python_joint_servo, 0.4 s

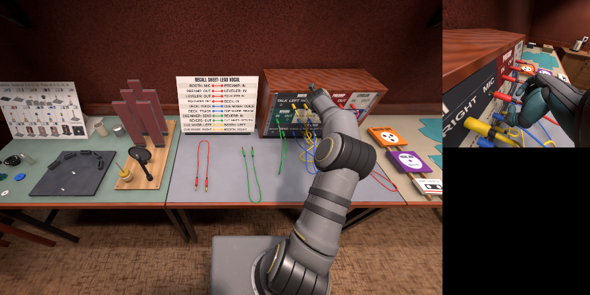R joints 31 46 19 62 -62 42 120, 660 -291 220, 60 -2 -80, -6 -100 -1, 13, tips 14 22 91, 14 57 92, 5 37 65. Torso joints 561. Base. Head 0 49. Camera 18 158 710, 66 0 -75, 0 -100 0
arm.servo_j([0.547, 0.808, 0.336, 1.084, -1.080, 0.739, 2.091])
arm.gripper.move(0.013)
arm.move_thumb(0.014, 0.022, 0.091)
arm.move_index(0.014, 0.057, 0.092)
arm.move_middle(0.005, 0.037, 0.065)
torso.move(0.561)
base.move(0.000, 0.000, 0.000)
head.move(-0.001, 0.851)

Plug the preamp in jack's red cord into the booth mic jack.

arm.servo_j([0.550, 0.800, 0.335, 1.097, -1.080, 0.735, 2.094])
arm.move_thumb(0.014, 0.022, 0.090)
arm.move_middle(0.005, 0.037, 0.063)
